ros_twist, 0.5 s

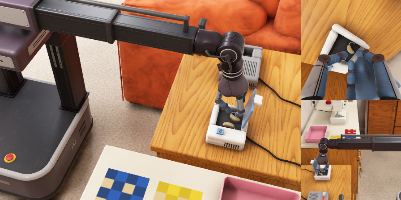R 72 930 78, 0 19 -98, -6 98 19, 24, tips 0 -18 146, 20 11 147, -16 9 146. Camera 923 914 989, -65 -21 -73, -29 96 -1

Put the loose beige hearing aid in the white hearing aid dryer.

twist: {linear: {x: 0.001, y: 0.000, z: 0.006}, angular: {x: 0.11, y: 0.00, z: 0.00}}
gripper: {position: 0.026}
thumb: {thumb_x: 0.000, thumb_y: -0.006, thumb_z: 0.000}
index: {index_x: 0.004, index_y: 0.002, index_z: 0.000}
middle: {middle_x: -0.006, middle_y: 0.004, middle_z: 0.000}
